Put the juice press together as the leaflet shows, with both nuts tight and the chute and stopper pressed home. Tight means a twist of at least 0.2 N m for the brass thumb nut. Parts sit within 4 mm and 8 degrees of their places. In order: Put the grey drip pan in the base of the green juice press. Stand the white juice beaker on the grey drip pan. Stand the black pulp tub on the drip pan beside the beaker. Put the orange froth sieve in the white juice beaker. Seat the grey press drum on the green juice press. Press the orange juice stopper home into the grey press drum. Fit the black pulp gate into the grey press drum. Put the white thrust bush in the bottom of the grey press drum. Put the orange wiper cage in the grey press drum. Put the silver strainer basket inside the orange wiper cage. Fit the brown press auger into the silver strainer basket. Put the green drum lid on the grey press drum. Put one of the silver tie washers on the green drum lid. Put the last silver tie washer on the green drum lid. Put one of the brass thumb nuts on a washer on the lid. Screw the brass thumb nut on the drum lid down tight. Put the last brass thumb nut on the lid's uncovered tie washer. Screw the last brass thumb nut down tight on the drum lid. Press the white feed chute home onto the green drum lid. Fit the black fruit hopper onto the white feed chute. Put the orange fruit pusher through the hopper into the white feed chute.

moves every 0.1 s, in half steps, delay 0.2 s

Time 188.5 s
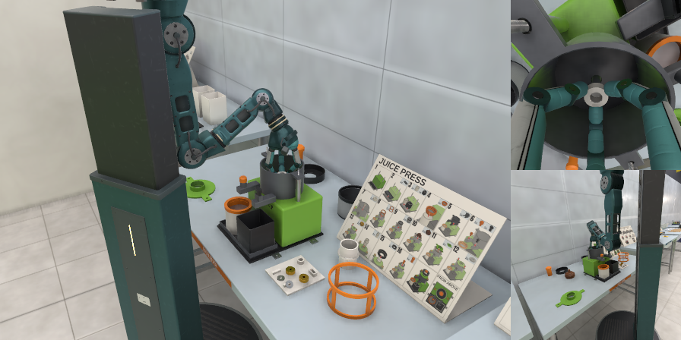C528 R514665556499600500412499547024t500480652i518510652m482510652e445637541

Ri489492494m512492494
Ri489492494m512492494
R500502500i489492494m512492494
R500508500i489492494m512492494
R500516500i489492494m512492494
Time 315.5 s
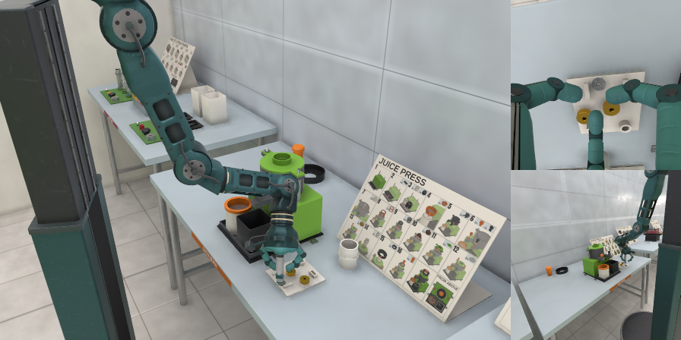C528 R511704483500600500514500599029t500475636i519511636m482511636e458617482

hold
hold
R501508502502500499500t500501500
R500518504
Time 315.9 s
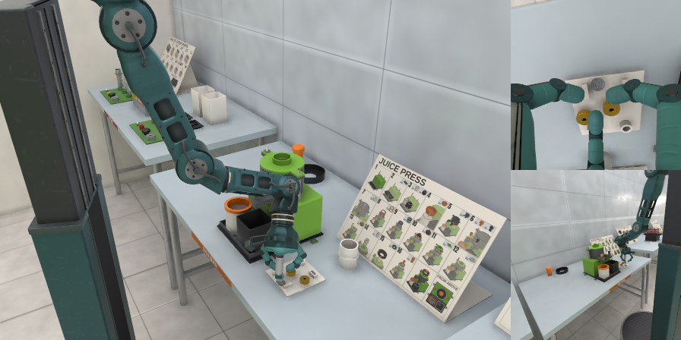C528 R511704483500600499514501599029t500477637i519511636m481511636e458616482

R500532504
R502542503
R501538502
R501526502
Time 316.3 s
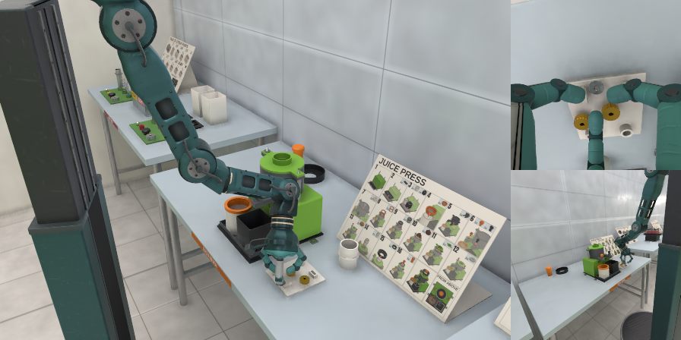C528 R511709484500600500514500599029t500477637i520511637m480511636e462615484

R500516500
R500508500
R500504500
hold
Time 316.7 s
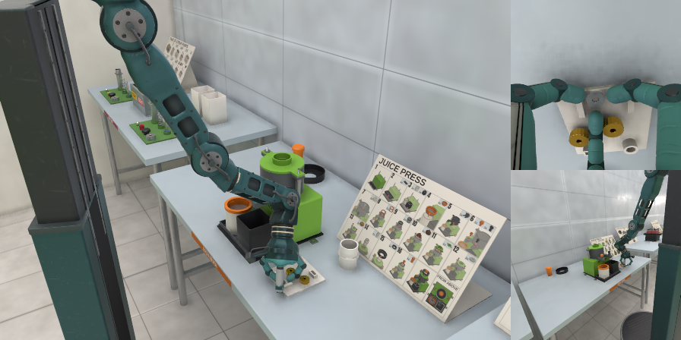C528 R511714484500600500514500599029t500477637i520511637m480511636e467613486

hold
Rt500503500i498499500m502499500
Rt500502500i496498500m504498500
Rt500499500
Rt500499500i496498500m504498500
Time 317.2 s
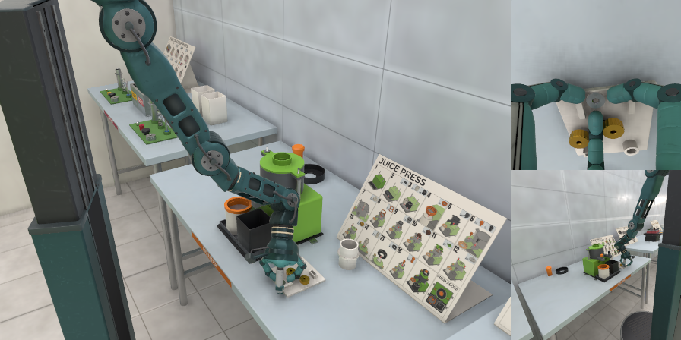C528 R511714484500600500514500599027t500478636i519511636m481511636e467613486

Ri496498500m504498500
Ri496498500m504498500
Ri496498500m504498500
Rt500501500i499500500m501500500
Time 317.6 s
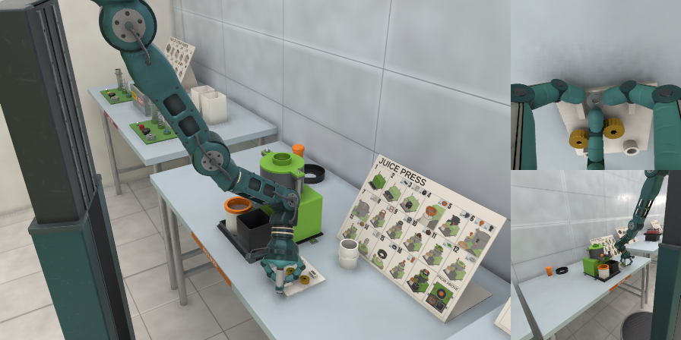C528 R511715484500600500514500599021t500478636i514508636m486508636e467613486

Rt500503499i498499498m502499498
Rt500504499i498499498m502499498
Rt500504499i497498498m504498498
hold
hold
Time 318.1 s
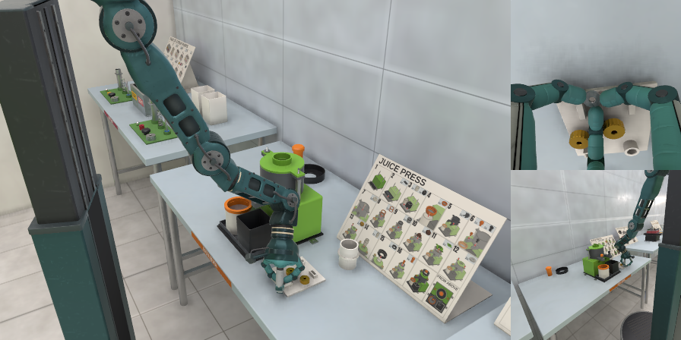C528 R511715484500600500514500599017t500479636i512507635m488507636e467613486

R500498500
R500496500
R500488500
R501478502
R503460505500498500500
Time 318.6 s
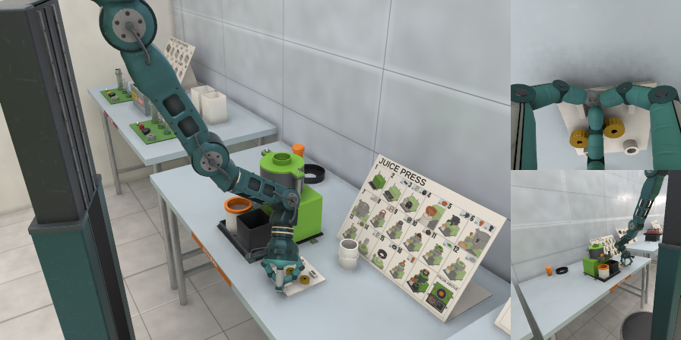C528 R511714484500600500514500599016t500479636i512507636m488507636e465614485

R505444509500492500500m503499498
R512426521500484500500
R520412532500476500500
R526404543500472500500m504499498
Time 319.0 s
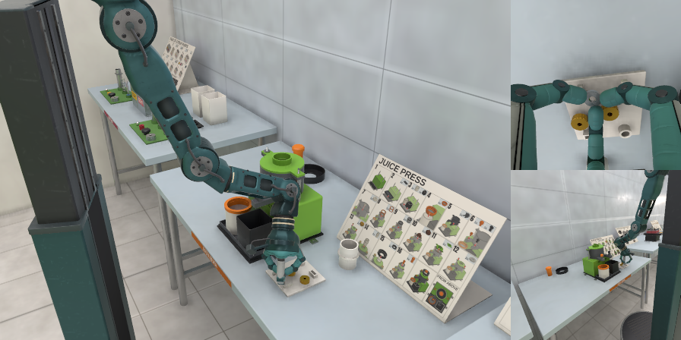C528 R512704485500600500510500599016t500479636i512507636m488507636e458616483

R526402550501468502500t500503498i496498498
R525400553501466502500i496498498
R523400554500466500500i496498498
R521400554500466500500m504499497
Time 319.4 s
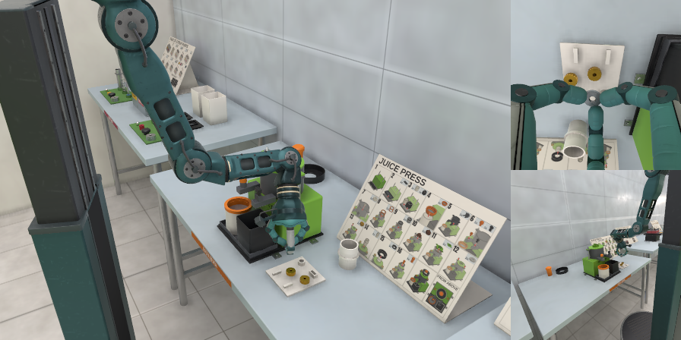C528 R517683495500600501489499599016t500480636i512507636m488507636e456617485

R521400557500466500500
R520402560500466500500
R518408565500464500500
R517426575500460500500
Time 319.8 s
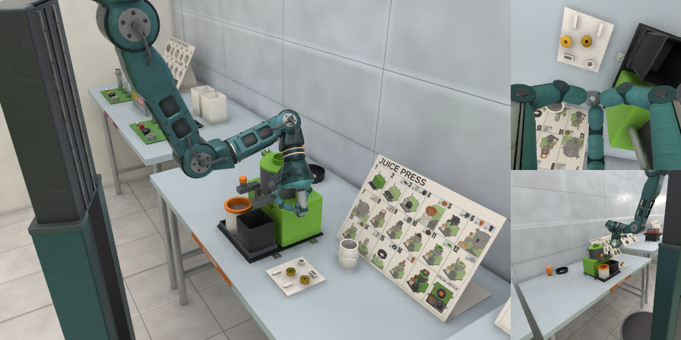C528 R522661507501600501464500593016t500480636i512507636m488507636e460615491

R514450586501456502500i497499498m503499498
R508478592499452503500i497499498m503500498
R507500590500454500500t500502499i497499499m503500499
R502510565502468499500i497499498m503500499
